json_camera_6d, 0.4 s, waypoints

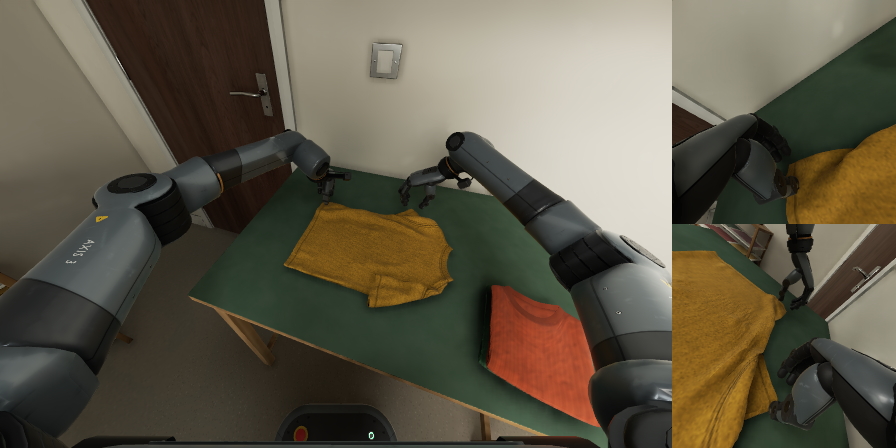R 255 -69 733, 1 70 71, -91 -30 30, 34, tips 17 22 123, 26 72 124, 6 72 125, -15 73 121. L -29 -95 764, -1 70 72, -13 71 -69, 30, tips 17 -23 123, 26 -70 124, 6 -70 124, -15 -71 121. Base. Head 0 46. Camera 525, 0 -70 -72
{"right": {"position": [0.255, -0.069, 0.733], "rotation": [-0.423, 0.650, -0.631, -0.906, -0.297, 0.301], "gripper": 0.034, "thumb": [0.017, 0.022, 0.123], "index": [0.026, 0.072, 0.124], "middle": [0.006, 0.072, 0.125], "ring": [-0.015, 0.073, 0.121]}, "left": {"position": [-0.029, -0.095, 0.764], "rotation": [0.991, 0.099, -0.087, -0.132, 0.709, -0.693], "gripper": 0.030, "thumb": [0.017, -0.023, 0.123], "index": [0.026, -0.070, 0.124], "middle": [0.006, -0.070, 0.124], "ring": [-0.015, -0.071, 0.121]}, "base": [0.000, 0.000, 0.000], "head": [0.001, 0.800]}

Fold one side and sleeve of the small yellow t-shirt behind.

{"right": {"position": [0.254, -0.047, 0.748], "rotation": [-0.424, 0.647, -0.634, -0.906, -0.303, 0.295], "gripper": 0.034, "thumb": [0.016, 0.022, 0.123], "index": [0.026, 0.072, 0.124], "middle": [0.006, 0.072, 0.125], "ring": [-0.015, 0.073, 0.121]}, "left": {"position": [-0.020, -0.075, 0.780], "rotation": [0.991, 0.099, -0.088, -0.132, 0.710, -0.692], "gripper": 0.030, "thumb": [0.017, -0.023, 0.123], "index": [0.026, -0.069, 0.124], "middle": [0.006, -0.071, 0.124], "ring": [-0.015, -0.071, 0.121]}, "base": [0.000, 0.000, 0.000], "head": [-0.001, 0.799]}
